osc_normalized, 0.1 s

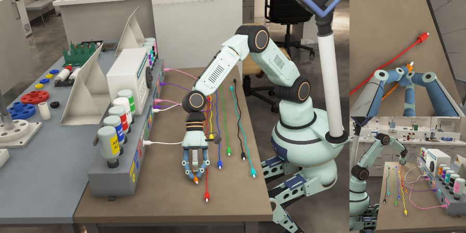R 560 340 25, 20 54 -82, 95 10 30, 6, tips 0 -7 146, -11 -6 127, -7 11 149. Base. Camera 819 1266 767, -19 -86 -47, -96 26 -9

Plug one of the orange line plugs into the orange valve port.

[0.001, -0.014, 0.052, 0.005, -0.013, -0.021, 1.00, 0.000, 0.000, 0.000, 0.000, 0.000, 0.000, 0.000, 0.000, 0.000, 0.000, 0.000, 0.000]
